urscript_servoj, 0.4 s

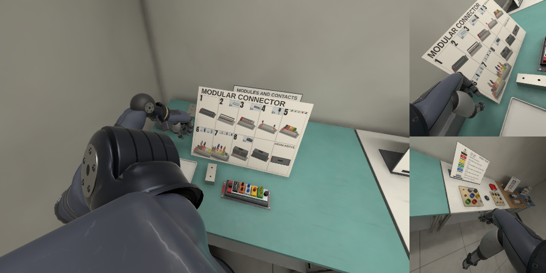R joints 19 123 -17 132 93 -42 42, 407 -364 337, 0 0 -100, 100 0 0, 96, tips 15 -12 123, 21 106 124, 4 106 125, -13 107 122, -28 104 102. L joints -37 23 61 126 65 -78 -18, 263 502 128, 6 -5 -100, -99 -10 -6, 4, tips 15 -33 124, 15 -61 125, 7 -44 74, -10 -41 66, -21 -39 59. Torso joints 738. Base. Head 59 49. Camera 90 66 646, 34 56 -75, 85 -52 0
servoj([0.3356, 2.1534, -0.2898, 2.3125, 1.6226, -0.7409, 0.7260]) # right
rq_move(0) # right
set_thumb([0.015, -0.012, 0.123]) # right
set_index([0.021, 0.106, 0.124]) # right
set_middle([0.004, 0.106, 0.125]) # right
set_ring([-0.013, 0.107, 0.122]) # right
set_little([-0.028, 0.104, 0.102]) # right
servoj([-0.6535, 0.4096, 1.0699, 2.2053, 1.1394, -1.3574, -0.3219]) # left
rq_move(244) # left
set_thumb([0.015, -0.033, 0.124]) # left
set_index([0.015, -0.061, 0.125]) # left
set_middle([0.007, -0.044, 0.074]) # left
set_ring([-0.010, -0.041, 0.066]) # left
set_little([-0.021, -0.039, 0.059]) # left
set_torso([0.738])
set_base([0.000, 0.000, 0.0000])
set_head([1.0252, 0.8518])

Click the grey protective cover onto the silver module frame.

servoj([0.3349, 2.1536, -0.2892, 2.3127, 1.6219, -0.7409, 0.7269]) # right
servoj([-0.5479, 0.5368, 1.0789, 1.9772, 0.8848, -1.3670, -0.0103]) # left
rq_move(243) # left
set_middle([0.006, -0.044, 0.073]) # left
set_ring([-0.010, -0.040, 0.066]) # left
set_little([-0.022, -0.039, 0.059]) # left
set_base([0.000, 0.000, 0.0002])
